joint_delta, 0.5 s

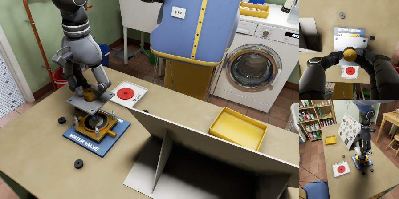R joints 129 32 -120 110 -72 28 -99, 717 -161 172, 0 0 -100, -13 -99 0, 29, tips 0 -26 176, 15 26 178, -15 25 178. Torso joints 581. Camera 1090 161 552, -71 -25 -66, -36 93 3

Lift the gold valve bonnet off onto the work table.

R548595494618480491515485t500517494i500486496m500486496
